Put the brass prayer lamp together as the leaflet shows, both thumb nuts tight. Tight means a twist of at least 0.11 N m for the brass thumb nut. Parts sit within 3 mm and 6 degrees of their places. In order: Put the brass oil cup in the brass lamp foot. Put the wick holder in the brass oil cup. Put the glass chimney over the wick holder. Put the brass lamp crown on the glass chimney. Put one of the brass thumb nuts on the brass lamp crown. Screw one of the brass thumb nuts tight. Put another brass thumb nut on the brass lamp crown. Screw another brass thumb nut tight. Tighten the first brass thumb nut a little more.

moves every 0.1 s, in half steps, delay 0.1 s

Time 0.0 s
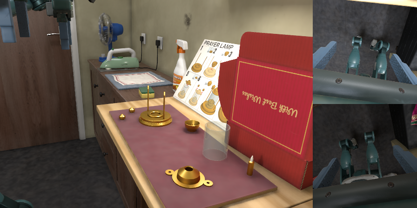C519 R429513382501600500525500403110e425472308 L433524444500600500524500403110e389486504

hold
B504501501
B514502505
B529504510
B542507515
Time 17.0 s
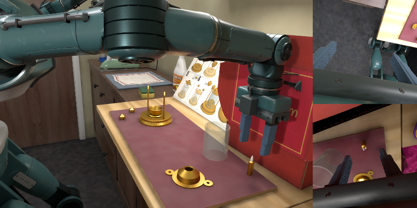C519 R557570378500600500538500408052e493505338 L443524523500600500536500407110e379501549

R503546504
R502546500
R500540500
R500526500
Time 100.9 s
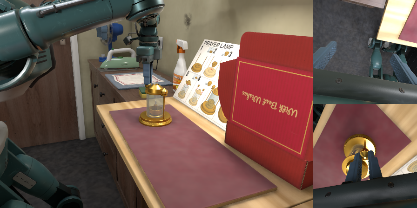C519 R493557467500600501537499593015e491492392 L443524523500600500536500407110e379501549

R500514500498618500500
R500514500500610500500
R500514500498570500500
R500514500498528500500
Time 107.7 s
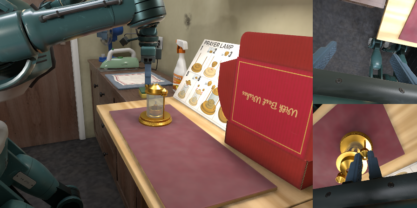C519 R493557467500600500507500600014e493496392 L443524523500600500536500407110e379501549

R500516502498616500500
R500516502498616500500
R500516500500618500500
R500516500500610500500
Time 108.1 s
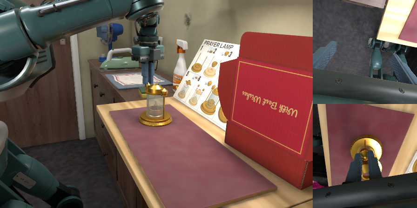C519 R493557467500600500579500562014e491492392 L443524523500600500536500407110e380501549

R500516500498570500500
R500516500498528502500
hold
hold
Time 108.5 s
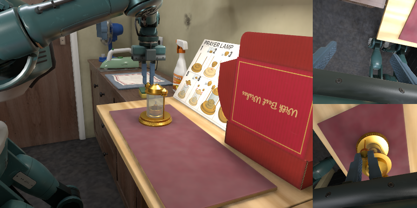C519 R493557467500600500597500525014e490490393 L443524523500600500536500407110e380501549

R500500500500500500515
R500486500500494500500
R500486500500462500500
R500490500500426500500
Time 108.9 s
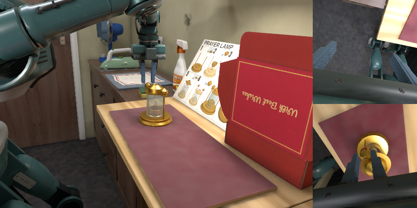C519 R493555467500600500596500529028e490489393 L443524523500600500536500407110e379501549

R500500500500402500500
R500502500500390502500
R500500500500384502500
R500500500502384500500
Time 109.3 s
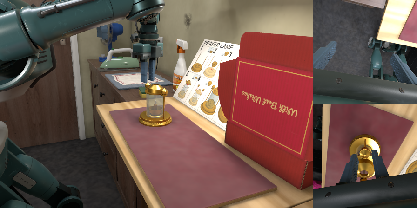C519 R493555467500600500552500585029e491492392 L443524523500600500536500407110e380501549

R500500500502386500500
R500502500500384500500
R500502500500384500500
R500500502500386502500
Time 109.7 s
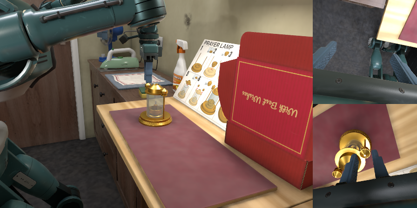C519 R493555467500600500472500596029e493496392 L443524523500600500536500407110e380501549

R500500500500386502500
R500500500502386500500
R500502500502384500500
R500500500500384500500
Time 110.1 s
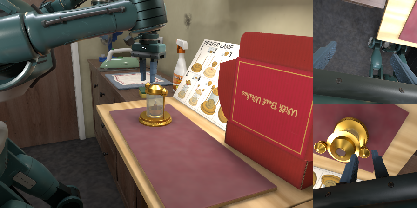C519 R493555467500600500410500544029e494499391 L443524523500600500536500407110e380501549

R500500500500384500500
R500500500500384502500e502506498
R500502500500386502500
R500500500500386500500
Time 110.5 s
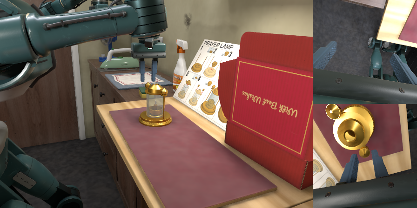C519 R493555467500600500407500463029e494501391 L443524523500600500536500407110e379501549

R500500500502384500500
R500502500502392502500
R500510500500430502500
R500516500
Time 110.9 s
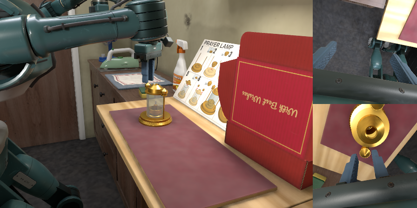C519 R493555467500600500461500408029e494503391 L443524523500600500536500407110e379501549

R498520500
R500520500
R500512500
hold
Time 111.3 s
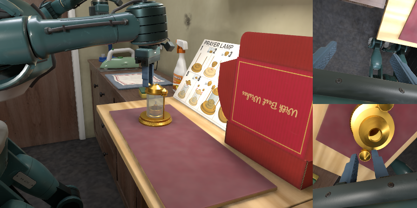C519 R493559467500600500465500406029e495505391 L443524523500600500536500407110e379501549

hold
hold
R500500500500500500488
hold
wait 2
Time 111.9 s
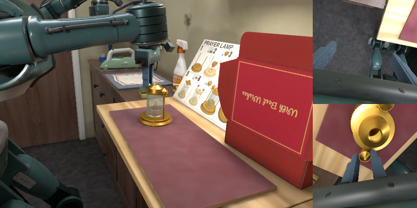C519 R493559467500600500465500407022e495506391 L443524523500600500536500407110e379501549

hold
hold
R500500500500508500500
R500500500500524498500
R500500500500552498500
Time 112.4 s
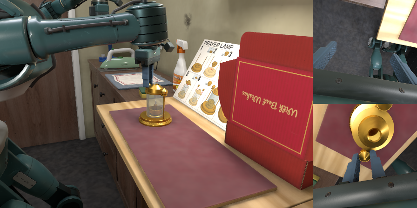C519 R493559467500600500461500408022e495506391 L443524523500600500536500407110e379501549

R500500500500582500500
R500500500500600500500
R500500500500606500500
R500500500498598500500e496486503
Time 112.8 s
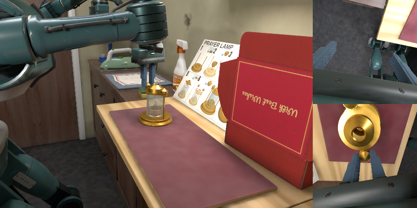C519 R493559467500600500416500446022e495505391 L443524523500600500536500407110e379501549

R500500500498584500500
R500500500498558500500
R500500498500528500500
hold
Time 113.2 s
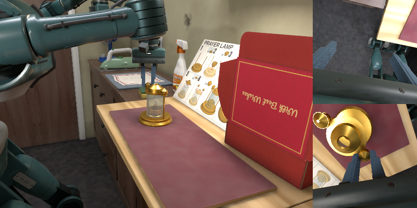C519 R493559467500600500400500495022e494503392 L443524523500600500536500407110e380501549

hold
R498500498500500500510
R498500498500500500507
hold
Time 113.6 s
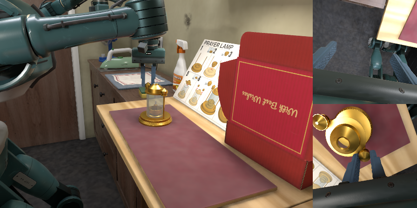C519 R493559467500600500400500496027e494502391 L443524523500600500536500407110e380501549

hold
R502500502500494500500
R502500502500466500500
R500500500500434500500
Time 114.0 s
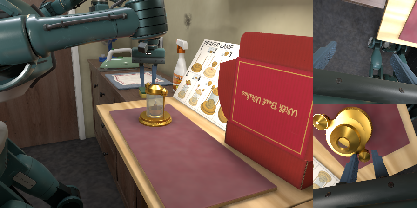C519 R493559467500600500400500492029e494503391 L443524523500600500536500407110e380501549

R498500500500418500500
R500500500500420500500
R500500500500448500500
R500500500500480500500
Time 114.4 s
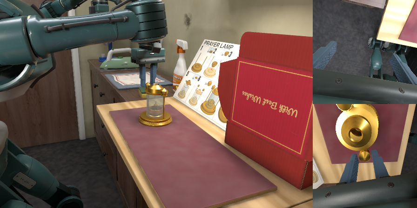C519 R493559467500600500419500442029e494504392 L443524523500600500536500407110e380501549

hold
hold
R500500500500500500488
hold
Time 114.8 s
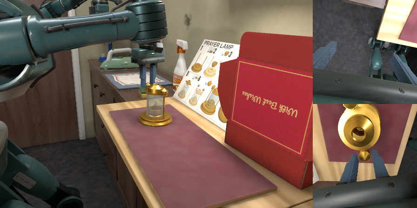C519 R493559467500600500421500439027e494504392 L443524523500600500536500407110e380501549

hold
hold
R500500500500502500500
R500500500500514500500
R500500500500530500500
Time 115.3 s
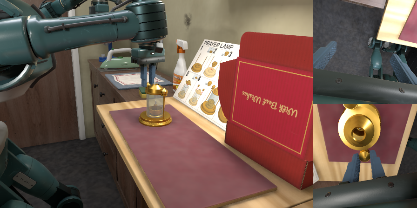C519 R493559467500600500421500439022e494504392 L443524523500600500536500407110e380501549

R500500500500552500500
R500500500500568500500
R500500500500572500500
R500500498500562500500
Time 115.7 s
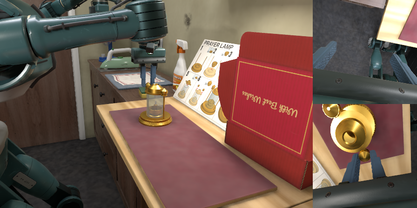C519 R493559467500600500403500474023e494504391 L443524523500600500536500407110e380501549

R500500498498538500500
hold
R498500500
hold
